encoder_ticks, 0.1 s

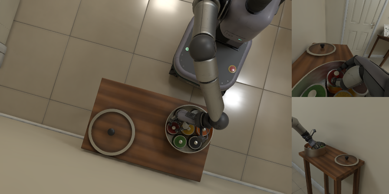R joints 128 -6 36 85 104 85 10, 560 -73 58, 62 -23 -75, -34 -94 0, 12, tips 12 21 104, 12 55 106, 6 37 54, -9 35 48. Torso joints 597. Base. Camera 631 -168 1388, -10 -4 -99, -41 91 0
3509,1977,2454,3011,3227,3019,2167,12,12,21,104,12,55,106,6,37,54,-9,35,48,597,0,0,2048

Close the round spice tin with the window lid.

3512,1979,2456,3012,3229,3021,2164,12,13,22,104,12,57,106,6,36,58,-8,34,53,597,0,0,2048
